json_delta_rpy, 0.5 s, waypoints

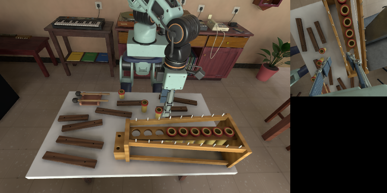R 525 68 972, 1 -1 -100, 100 1 1, 60. Base. Camera 882 -42 1376, -71 6 -71, 3 100 5

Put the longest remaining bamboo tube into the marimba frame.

{"arm": {"position": {"x": -150.8, "y": -62.3, "z": -90.8}, "rotation": {"roll": 0.2, "pitch": 0.6, "yaw": -0.5}}, "base": {"forward": -0.1, "left": 0.1, "turn_left": 0.0}}
